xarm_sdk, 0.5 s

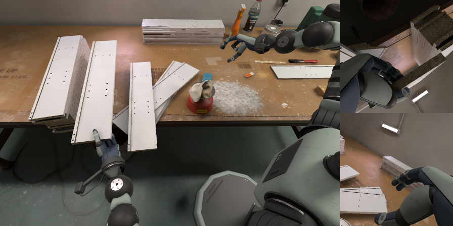R 504 -216 1043, 47 35 -81, 84 -45 30, 54, tips 12 6 105, 20 72 105, 6 73 106, -9 33 56. L 608 348 970, 87 -19 45, -38 29 88, 12, tips 13 -28 103, 18 -50 105, 3 -56 105, -10 -56 101. Camera 271 369 1428, 40 -43 -81, -72 -69 2
right.set_servo_cartesian([503.8, -215.7, 1042.9, 159.8, -30.9, 72.3])
right.set_gripper_position(574)
right.move_thumb(12.2, 5.6, 104.6)
right.move_index(20.2, 72.2, 105.4)
right.move_middle(5.8, 73.0, 105.6)
right.move_ring(-8.5, 33.4, 55.7)
left.set_servo_cartesian([608.3, 348.3, 969.6, 63.0, 10.6, 72.5])
left.set_gripper_position(131)
left.move_thumb(13.2, -28.0, 102.8)
left.move_index(17.8, -50.2, 104.8)
left.move_middle(3.2, -55.7, 104.5)
left.move_ring(-10.5, -56.3, 101.1)

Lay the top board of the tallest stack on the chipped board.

right.set_servo_cartesian([503.4, -215.9, 1043.1, 159.8, -31.0, 72.3])
right.set_gripper_position(571)
right.move_thumb(12.2, 5.7, 104.3)
right.move_index(20.4, 72.2, 105.4)
right.move_middle(5.7, 73.1, 105.5)
right.move_ring(-8.5, 33.5, 55.4)
left.set_servo_cartesian([541.8, 303.2, 912.3, 60.6, 11.5, 70.6])
left.set_gripper_position(0)
left.move_thumb(17.3, -50.4, 93.8)
left.move_index(16.4, -33.9, 97.4)
left.move_middle(3.5, -44.7, 100.6)
left.move_ring(-10.4, -50.1, 99.2)
